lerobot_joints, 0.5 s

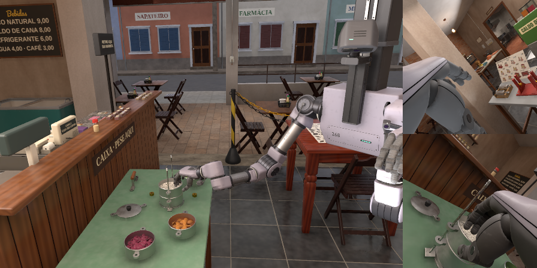R joints 22 18 74 -43 -70 72, 565 -561 919, 15 -44 -89, 32 -83 46, 27, tips 15 26 124, 22 68 125, 5 68 125, -13 68 121, -33 69 109. L joints 52 3 126 0 -106 0, 566 291 1298, 57 5 -82, -82 -2 -57, 96, tips 15 12 123, 26 -105 124, 5 -106 125, -16 -106 122, -40 -102 103. Torso joints 459. Base. Camera 1272 485 1601, -60 -74 -31, -77 64 -3
{"right_j1.pos": 21.6, "right_j2.pos": 18.0, "right_j3.pos": 73.6, "right_j4.pos": -43.4, "right_j5.pos": -70.1, "right_j6.pos": 72.1, "right_grip.pos": 28, "right_thumb_x.pos": 15.3, "right_thumb_y.pos": 25.8, "right_thumb_z.pos": 124.1, "right_index_x.pos": 22.3, "right_index_y.pos": 67.6, "right_index_z.pos": 125.1, "right_middle_x.pos": 5.0, "right_middle_y.pos": 68.1, "right_middle_z.pos": 125.2, "right_ring_x.pos": -12.6, "right_ring_y.pos": 67.6, "right_ring_z.pos": 121.5, "right_little_x.pos": -32.7, "right_little_y.pos": 69.3, "right_little_z.pos": 109.5, "left_j1.pos": 51.6, "left_j2.pos": 3.0, "left_j3.pos": 126.0, "left_j4.pos": 0.1, "left_j5.pos": -106.0, "left_j6.pos": 0.2, "left_grip.pos": 100, "left_thumb_x.pos": 15.0, "left_thumb_y.pos": 12.0, "left_thumb_z.pos": 123.1, "left_index_x.pos": 25.9, "left_index_y.pos": -105.4, "left_index_z.pos": 124.4, "left_middle_x.pos": 5.0, "left_middle_y.pos": -106.2, "left_middle_z.pos": 125.3, "left_ring_x.pos": -16.1, "left_ring_y.pos": -106.4, "left_ring_z.pos": 121.7, "left_little_x.pos": -39.7, "left_little_y.pos": -102.0, "left_little_z.pos": 103.2, "t1.pos": 458.7, "forward.pos": 0.0, "left.pos": 0.0, "turn_left.pos": 0.0}

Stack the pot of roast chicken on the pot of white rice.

{"right_j1.pos": 15.0, "right_j2.pos": 11.4, "right_j3.pos": 86.4, "right_j4.pos": -39.9, "right_j5.pos": -58.8, "right_j6.pos": 57.1, "right_grip.pos": 28, "right_thumb_x.pos": 15.4, "right_thumb_y.pos": 25.8, "right_thumb_z.pos": 124.1, "right_index_x.pos": 22.3, "right_index_y.pos": 68.0, "right_index_z.pos": 125.2, "right_middle_x.pos": 5.0, "right_middle_y.pos": 68.6, "right_middle_z.pos": 125.3, "right_ring_x.pos": -12.5, "right_ring_y.pos": 67.9, "right_ring_z.pos": 121.4, "right_little_x.pos": -32.7, "right_little_y.pos": 68.2, "right_little_z.pos": 109.5, "left_j1.pos": 51.6, "left_j2.pos": 2.9, "left_j3.pos": 126.0, "left_j4.pos": 0.1, "left_j5.pos": -106.1, "left_j6.pos": 0.1, "left_grip.pos": 100, "left_thumb_x.pos": 15.0, "left_thumb_y.pos": 11.9, "left_thumb_z.pos": 123.1, "left_index_x.pos": 25.9, "left_index_y.pos": -105.4, "left_index_z.pos": 124.4, "left_middle_x.pos": 5.0, "left_middle_y.pos": -106.2, "left_middle_z.pos": 125.3, "left_ring_x.pos": -16.1, "left_ring_y.pos": -106.4, "left_ring_z.pos": 121.6, "left_little_x.pos": -39.7, "left_little_y.pos": -102.0, "left_little_z.pos": 103.2, "t1.pos": 458.7, "forward.pos": 0.1, "left.pos": -0.1, "turn_left.pos": 0.0}
